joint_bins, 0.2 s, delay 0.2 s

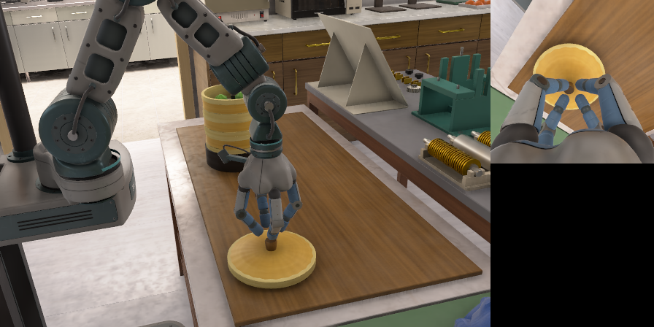R joints 71 -65 21 125 0 33 -6, 427 -192 803, 0 0 -100, 100 -1 0, 24, tips 0 -22 157, 22 0 158, 0 21 158, -21 0 157. Torso joints 541. Base. Camera 215 -960 1306, 20 89 -42, 97 -24 -5

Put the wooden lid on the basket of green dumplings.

128 128 129 128 128 128 128 39 128 128 128 128 128 128 128 128 128 128 128 128 128 128 128 128
